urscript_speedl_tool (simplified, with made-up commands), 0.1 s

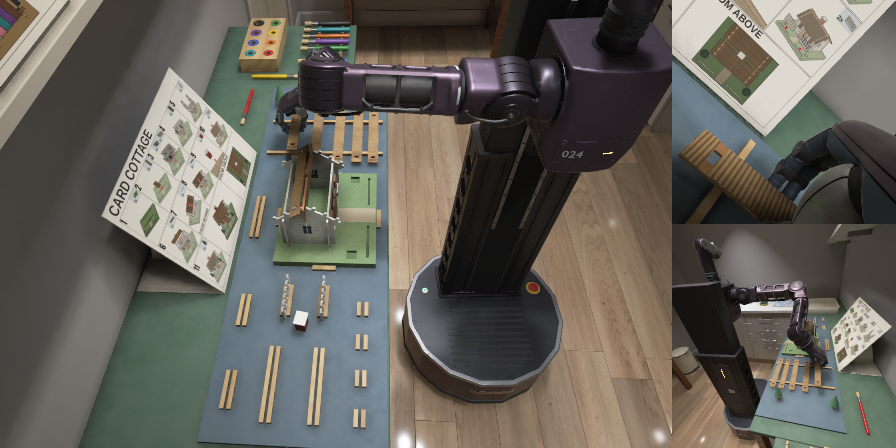R -143 807 919, 1 100 0, -100 1 6, 22, tips 12 22 105, 20 56 106, 5 56 105, -8 35 48, -18 34 43. Base. Camera 877, -4 80 60, 100 5 0

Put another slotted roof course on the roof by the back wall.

speedl(in_tool([0.127, 0.005, -0.183, 0.37, -0.04, 0.01]), a=5)
rq_move(234)
set_thumb([0.000, 0.000, 0.000])
set_index([0.000, 0.000, 0.000])
set_middle([0.000, 0.000, 0.000])
set_ring([0.000, 0.000, 0.000])
set_little([0.000, 0.000, 0.000])
set_base([0.000, 0.000, 0.00])
